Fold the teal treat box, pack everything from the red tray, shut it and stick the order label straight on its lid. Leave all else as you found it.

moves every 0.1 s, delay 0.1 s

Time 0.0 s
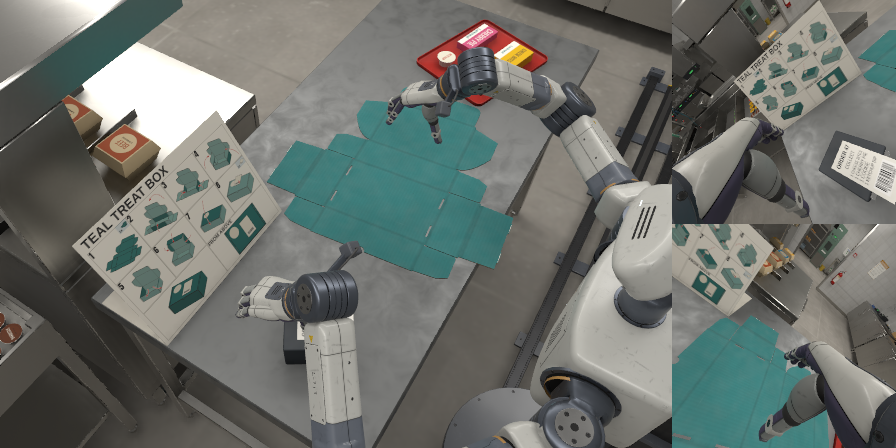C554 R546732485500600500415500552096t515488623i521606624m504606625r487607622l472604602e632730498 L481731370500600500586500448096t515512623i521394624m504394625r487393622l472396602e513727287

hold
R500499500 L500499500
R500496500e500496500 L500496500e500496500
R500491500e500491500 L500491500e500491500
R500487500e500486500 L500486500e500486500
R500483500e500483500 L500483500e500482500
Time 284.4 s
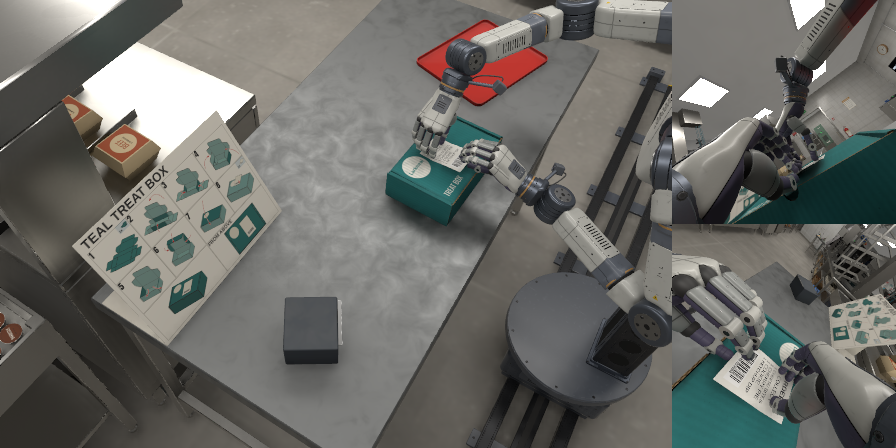C554 R565765504499600500443499418033t515523624i521574626m504569626r488571622l472572609e648716565 L584761491424542550535591477032t515480625i521432626m504433625r487432622l473430609e669768390

Ri501500500 L505497496t500499500
Ri500499500m500505501 Lt500494500
Ri500498500 Lt500493500
Ri499497500
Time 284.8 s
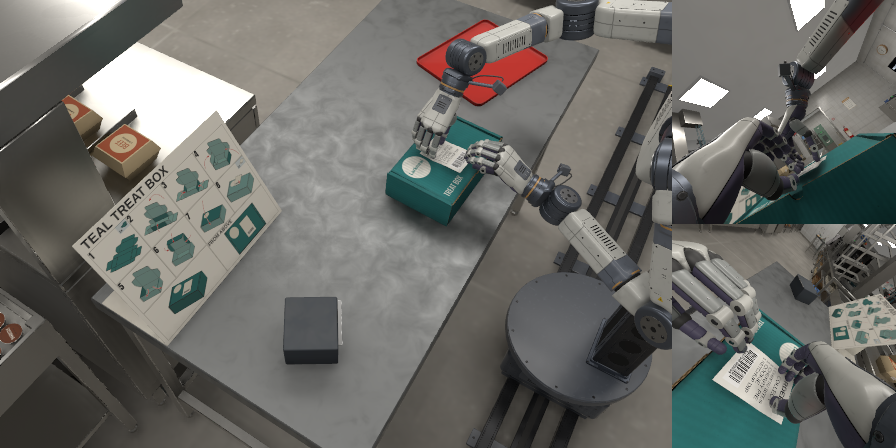C554 R565766504499600500443499418034t515523624i522574626m504570625r488571622l472572609e648716565 L586760490424542550535591477030t515478625i521432626m504433625r487432622l473430609e671767388

Rt500496501i499496499
hold
Ri500496499m499503501
Rt500497500i500499500m499502501 L498501501
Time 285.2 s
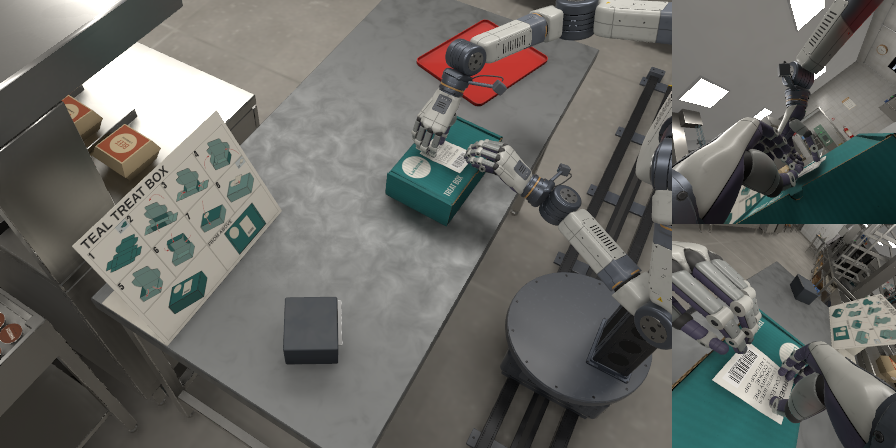C554 R565765504500600500443500418032t515523625i521570625m504571626r488571622l472572609e647716565 L586760490424542550535591477027t515474625i521432626m504433625r487432622l473430609e671767388

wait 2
Rm500501501
hold
Rt501498501 L499501499
L498499493
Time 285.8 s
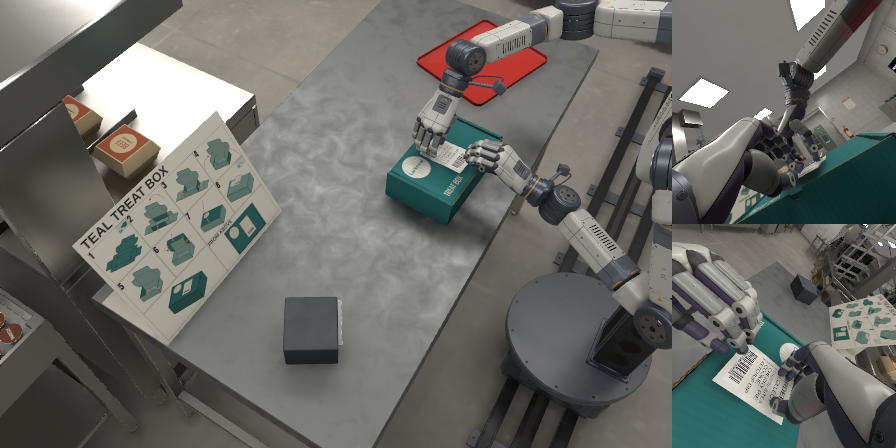C554 R565766503499600500444499417032t515523624i521569625m504571625r488571622l472572609e647716565 L586760490424542550535591477026t515474625i521432626m504433625r487432622l473430609e671767388

Rt501499501m500500501 L496498485
L493496473
L489494462
Rt501499500 L481492454499500498500e490475457
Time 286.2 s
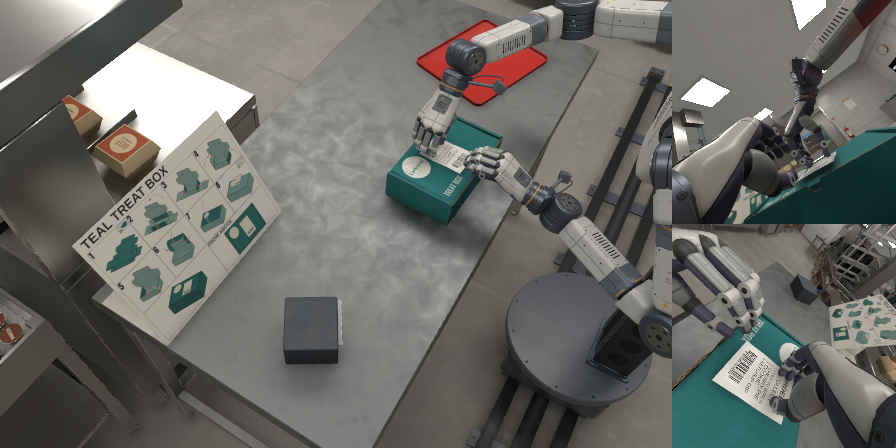C554 R565765504500600500444500417032t515523625i521569625m504571626r488571622l472572609e647716565 L584759481424542550535591477026t515474625i521432626m504433625r487432622l473430609e671764382

Rm500499500 L475492449498500497500e487470455
L472492448498501497500e486465456
Rm500499500 L471491448498501497500e486461458
Rt501500500 L473492453498500498500e487461464
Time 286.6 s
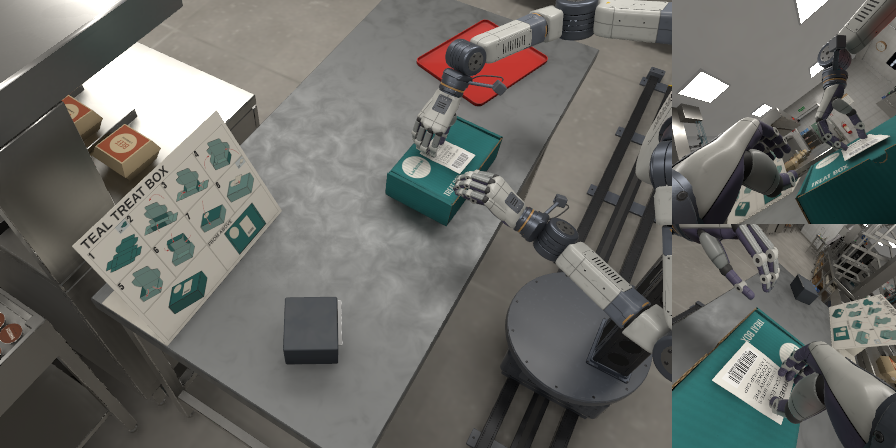C554 R565766503499600500444500417032t515523625i521569625m504571625r488571622l472572609e647716565 L575755460427546550539589474026t515474625i521432626m504433625r487432622l473430609e666752363

L477493460498499498500e489465471
Rm500498500 L483496470e493473480
Rt501501500 L488498480499500499500e496483488
L494500490e499492495
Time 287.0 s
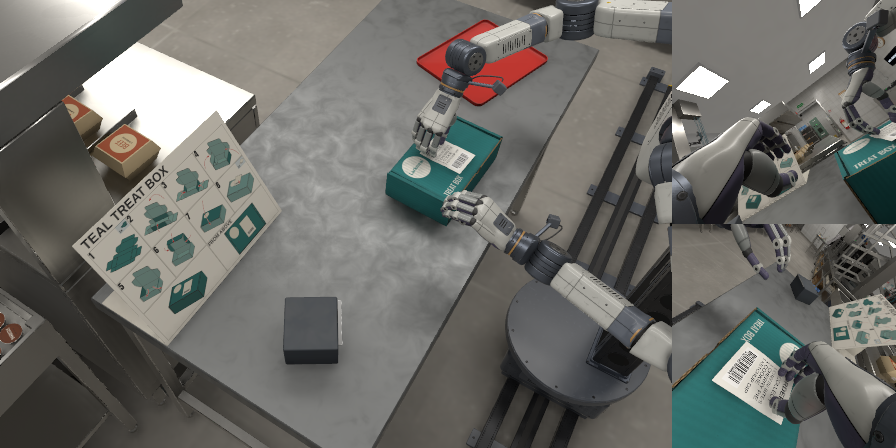C554 R565766504500600500444500417032t515523624i521569625m504571625r488571622l472572609e647716565 L567753444428549549541587472026t515474625i521432626m504433625r487432622l473430609e661736350

Le501498499
Rt501501500m500498500
hold
Rt501502500
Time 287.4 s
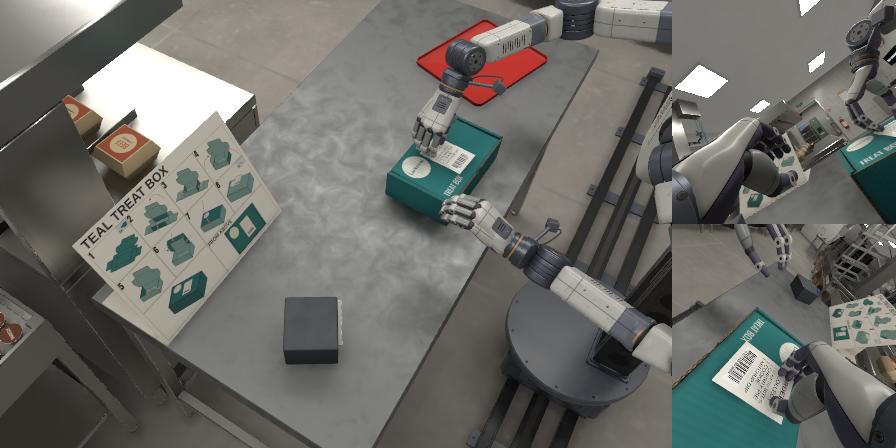C554 R565766504500600500444500417031t515523624i521569625m504570625r488571622l472572609e647716565 L566752442429550549541587472026t515474625i521432626m504433625r487432622l473430609e660734349

R500505501
R501503500 L498500501
R504504497
R509505495
R513505492
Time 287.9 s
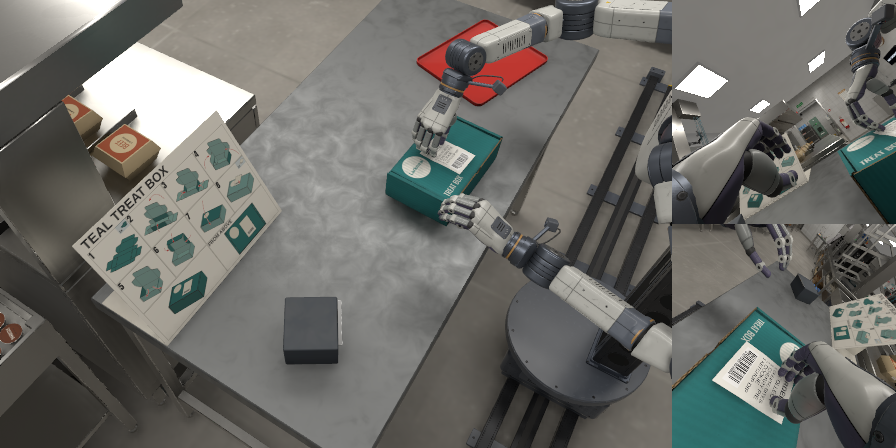C554 R565766503500600500443500418030t514524624i521569625m504568625r488571622l472572609e648715565 L566752443429550549541587472026t515474625i521432626m504433625r487432622l473430609e660735349

R514504491
R514503490
R513502490t503500501m500501501
R513502491500500500500t502499501
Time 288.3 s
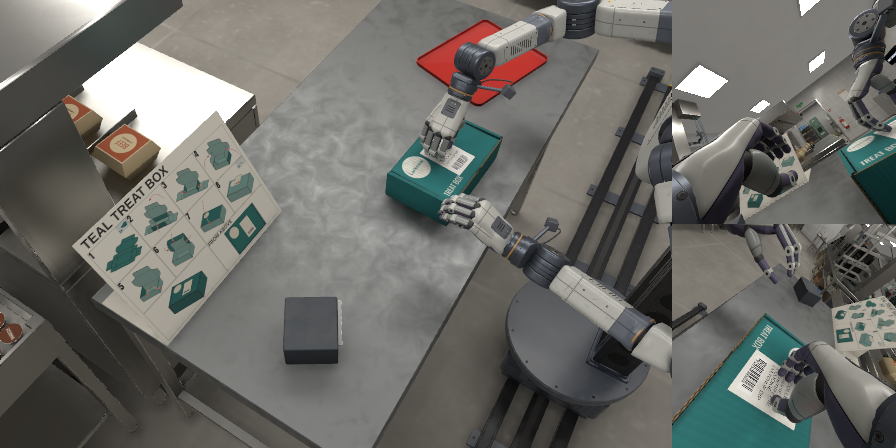C554 R571766500500600500443500418028t514525624i521569625m504568625r488571622l472572609e649716567 L566752443429550549541587472026t515474625i521432626m504433625r487432622l473430609e660735349

R514502491m500502500
R514502490m500502500
R513502490
R512501491t501499500
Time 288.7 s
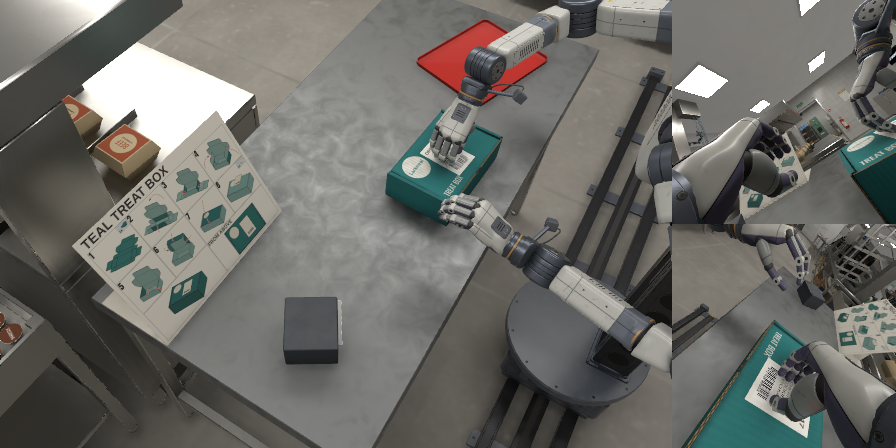C554 R576766496500600500443500418030t516525625i521569625m504570625r488571622l472572609e651717569 L566752443429550549541587472026t515474625i521432626m504433625r487432622l473430609e660735349

R511502493
R507502495
hold
Rt501499499m500499500
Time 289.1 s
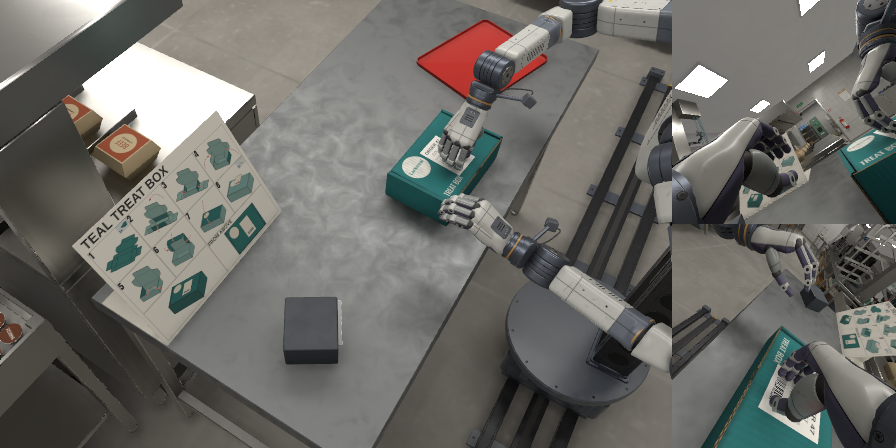C554 R580766493500600500443500418030t515524625i521569625m504570625r488571622l472572609e652717570 L566752443429550549541587472026t515474625i521432626m504433625r487432622l473430609e660734349

hold
R500500500t501494499i500506500m500505500r500505500l500505500
R501493501t499483500i500518500m500515500r500517500l500517500
R501483501t499478501i500522500m500525500r500518500l500521498
R501471502500501500500r500516500l500515497
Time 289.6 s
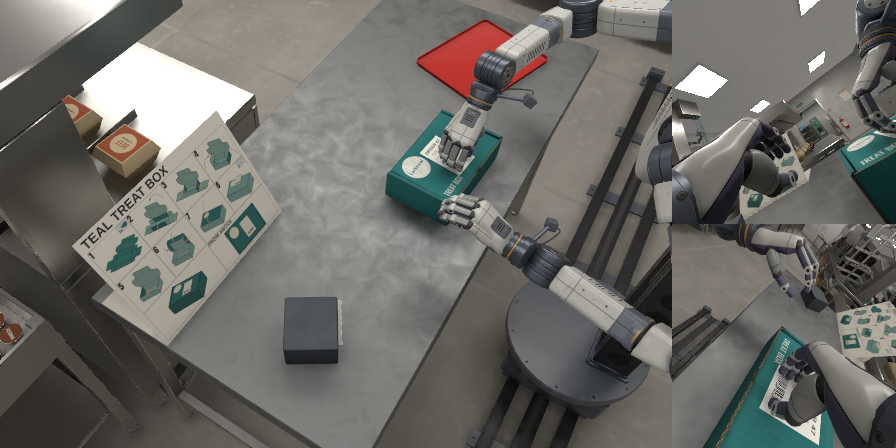C554 R580765493500600500443500418044t516517624i521577626m504576625r488577622l472580610e652717570 L566752443429550549541587472026t515474625i521432626m504433625r487432622l473430609e660735349

R503464505500502500500t500492500m500509500
R509467515499505501500
R515474525498509502500
R524480538498514503500e536489535
